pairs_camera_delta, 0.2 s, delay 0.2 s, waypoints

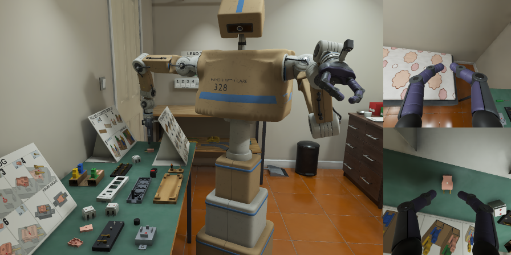R -266 83 1826, 1 97 24, 14 23 -96, 43, tips 0 -30 146, 0 30 146. L 360 -70 680, -18 64 -75, -97 -23 3, 11, tips 0 14 146, 0 -14 146. Base. Camera 587, 0 -97 -24

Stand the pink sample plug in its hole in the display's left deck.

R: position x=+0 y=+10 z=+2 rotation rx=+0.0 ry=-0.5 rz=-0.1 grip=-1 thumb thumb_x=+0 thumb_y=+0 thumb_z=+0 index index_x=+0 index_y=+0 index_z=+0 | L: position x=+1 y=+0 z=-1 rotation rx=-0.4 ry=+0.0 rz=+0.0 grip=+1 thumb thumb_x=+0 thumb_y=+0 thumb_z=+0 index index_x=+0 index_y=+0 index_z=+0 | base forward=+0 left=+0 turn_left=+0.0
